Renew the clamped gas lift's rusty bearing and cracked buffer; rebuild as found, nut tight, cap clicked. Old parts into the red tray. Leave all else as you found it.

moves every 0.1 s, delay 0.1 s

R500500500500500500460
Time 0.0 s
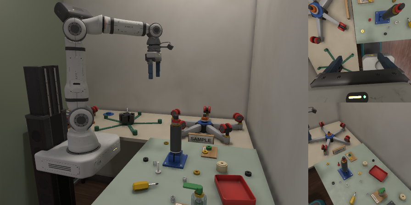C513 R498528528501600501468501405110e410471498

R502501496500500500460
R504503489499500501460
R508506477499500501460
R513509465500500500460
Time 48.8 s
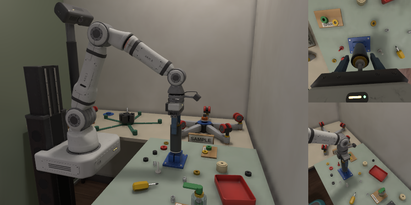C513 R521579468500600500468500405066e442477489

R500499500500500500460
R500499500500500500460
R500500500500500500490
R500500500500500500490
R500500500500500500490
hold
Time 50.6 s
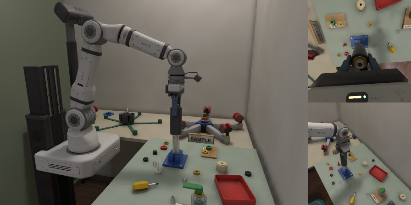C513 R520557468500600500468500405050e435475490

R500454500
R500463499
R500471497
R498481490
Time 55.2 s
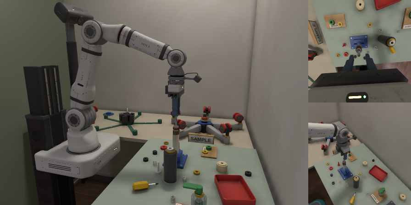C513 R520562467500600500468500405036e435475490

R500532501
R499523500
R499512500
R500505500
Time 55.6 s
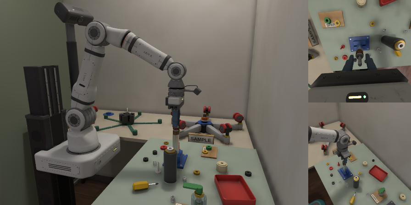C513 R520574468500600500468500405036e440476489

hold
R500500500
R500500500500500500464
hold
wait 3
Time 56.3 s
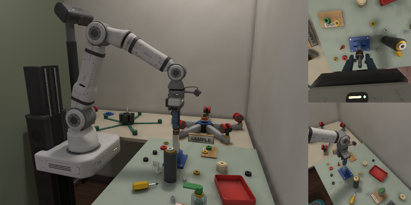C513 R521574468500600500468500405036e440477489

hold
hold
hold
hold
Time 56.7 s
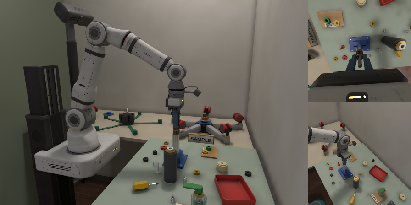C513 R521574468500600500468500405022e440477489

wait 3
R499492500
R500482500
R500468500
R501460500
R503462503
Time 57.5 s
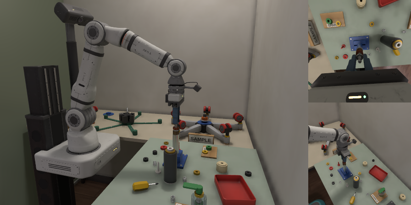C513 R521568468500600500468500405022e438476490

R507473507
R518489517
R527503526
R533518533
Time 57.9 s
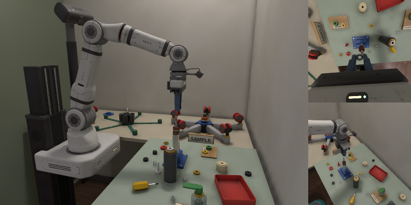C513 R524556471500600500468500405022e437476491

R533528534
R530538531
R526545526
R520551520
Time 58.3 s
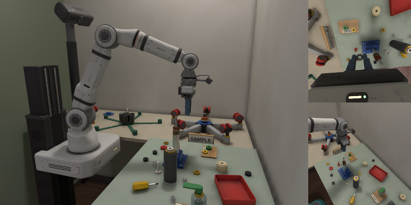C513 R537566484499600500468500405022e450480493

R515554515
R510556511
R506557508
R503557505
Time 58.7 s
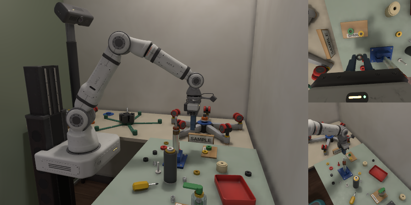C513 R544588491499600500468500405022e463487495

R501554502
R500543501
R500531500
R500517500
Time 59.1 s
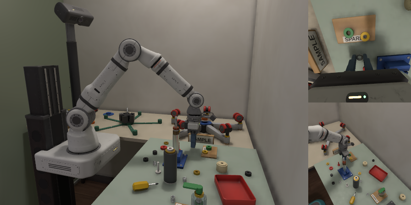C513 R545610492500600500468500405022e473495495

R500508500500500500514
hold
R499501500
hold
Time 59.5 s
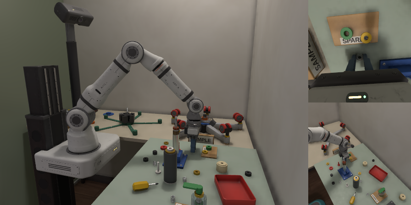C513 R545615492500600500468500405027e475497495

hold
hold
R500492500500500500504
R500483500
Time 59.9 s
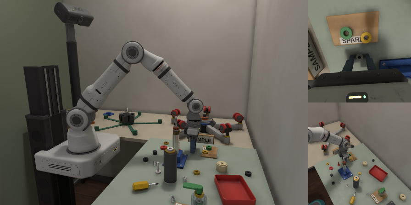C513 R545615492500600500468500405039e475497495

R500470499
R499460499
R498451497
R496447496
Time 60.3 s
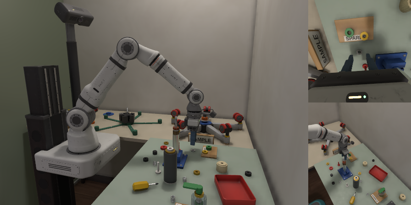C513 R545602492500600500468500405040e470492495

R494446493
R491446490
R487448486
R484451483
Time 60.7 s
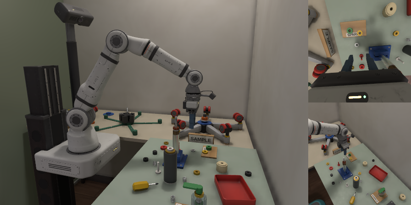C513 R542579489500600500468500405040e459485494

R479455479
R474460474
R469468470
R468476468
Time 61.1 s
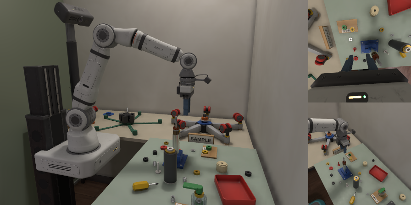C513 R532562479500600500468500405040e446479492

R471488471
R477500477
R486515486
R494526494
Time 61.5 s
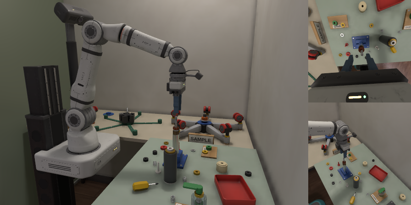C513 R521558469500600500468500405040e436475491

R498536498
R500539500
R500531500
R500520501
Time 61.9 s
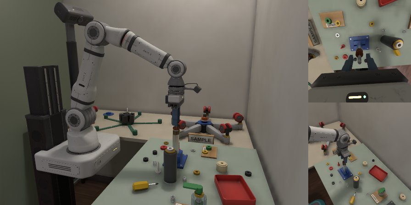C513 R520573468500600500468500405040e439476489

R499510500
hold
R500501500
hold
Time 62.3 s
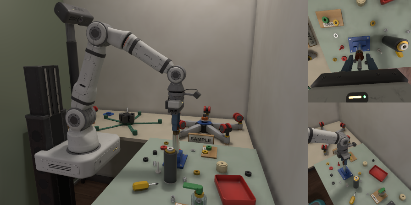C513 R520577468500600500468500405040e441477489

R500500500500500500460
hold
hold
hold
hold
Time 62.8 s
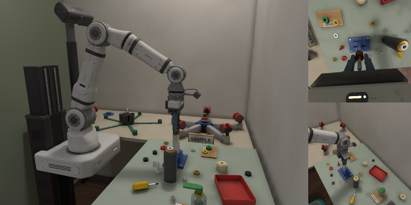C513 R520577468500600500468500405027e441477489

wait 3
R500492500
R500482500
R500469500
R501461500
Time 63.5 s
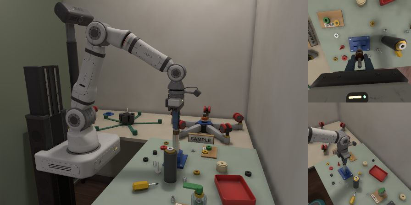C513 R520573468500600500468500405026e440477489

R501461499
R503469496
R508483488
R514497479
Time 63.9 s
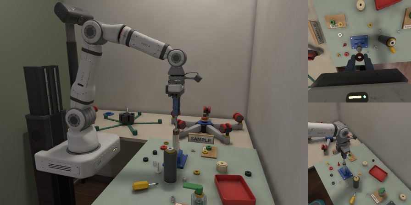C513 R521559467500600500468500405026e435475490

R521512468
R525522461
R528527458
R528527458
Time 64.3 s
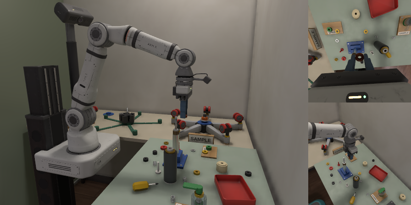C513 R528562455499600501468500405026e445479484

R528527458
R527528458
R528528458
R528528459
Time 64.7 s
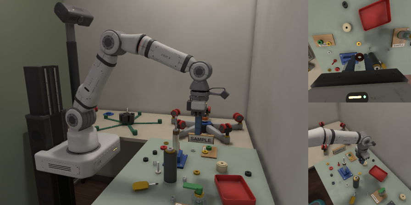C513 R540573438499600500468500405026e460488474

R527527458
R527527458
R528528458
R528529460
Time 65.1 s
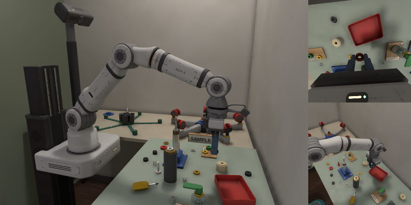C513 R551584421499600500468500405026e473503463

R526531462
R522532466
R515530477
R508525488
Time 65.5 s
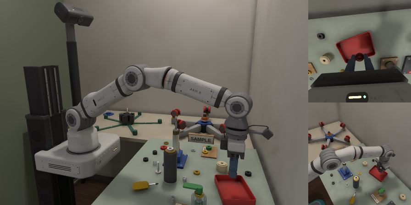C513 R562596405499600500468500405026e484523452

R503515497
R500508499
hold
hold
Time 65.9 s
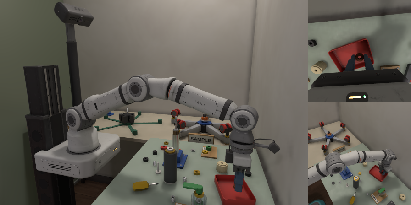C513 R564604402500600500468500405026e486530450

hold
hold
R500507502
R501515504
R500522503
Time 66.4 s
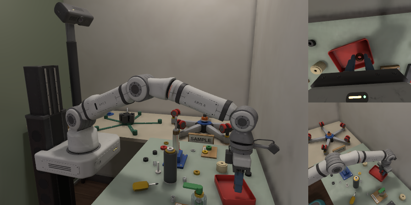C513 R564605402500600500468500405026e486530450

R500523501
R499517500
R500508500500500499510
R500503500
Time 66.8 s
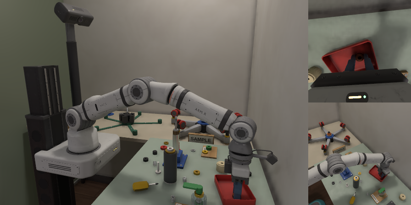C513 R564613403500600500468500405026e488532449

hold
hold
hold
hold
R500494501
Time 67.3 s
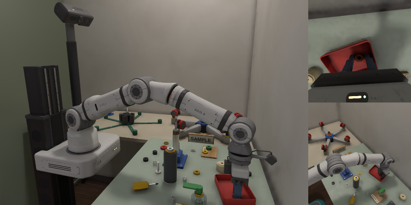C513 R564613403501600500468500405036e487532449

R500485501
R499472502
R496465505
R490462515
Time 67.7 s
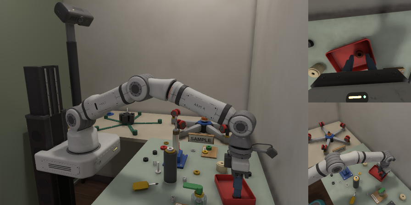C513 R564606403501600500468500405036e487529450

R482463527
R476464536
R473467540
R472470541
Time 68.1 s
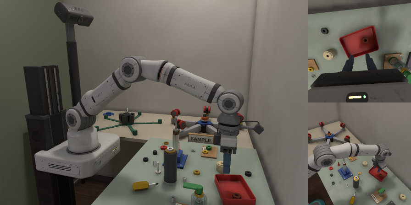C513 R556592415501600500468500405036e479513457

R471470542
R471470541
R472470542
R472470541
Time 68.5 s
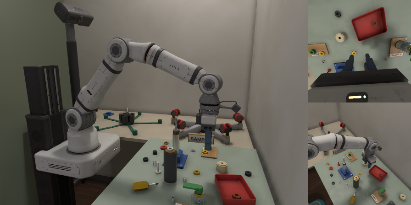C513 R544580432501600500468500405036e467495469

R472469541
R472469541
R472470542
R472471542
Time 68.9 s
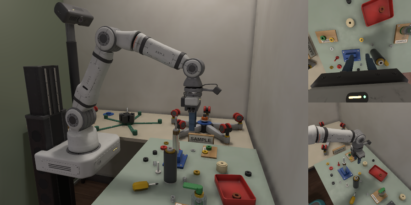C513 R533568449501600500468500405036e452483480

R473473540
R477481535
R482493528
R489509517
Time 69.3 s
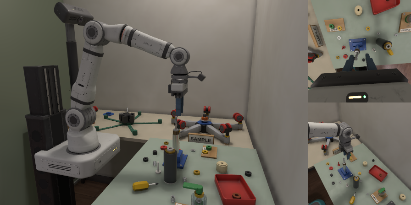C513 R522559465501600500468500405036e438476488

R495523508
R499536502
R500542500
R499535500
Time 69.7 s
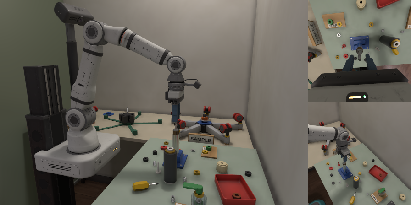C513 R520569468500600500468500405036e437476490

R499524500
R499512500
R500505500
R501501500
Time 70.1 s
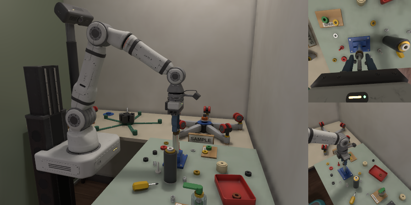C513 R520578468500600500468500405036e441477489

R500500500500500500464
hold
hold
hold
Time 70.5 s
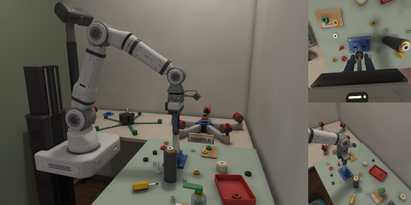C513 R520578468500600500468500405024e441477489

hold
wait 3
R500492500
R500482500
R500467500
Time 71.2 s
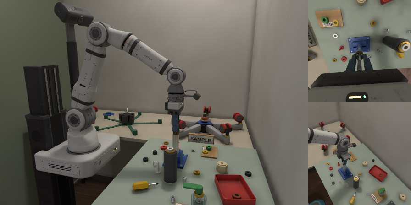C513 R520577468500600500468500405022e441477489

R501457500
R502455501
R503463504
R508480512
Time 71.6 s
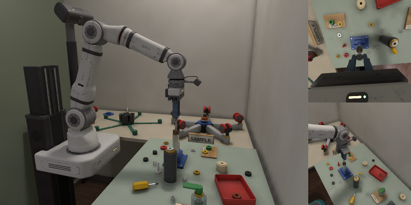C513 R520562468500600500468500405022e436475490

R513496521
R519512531
R524521539
R527527543
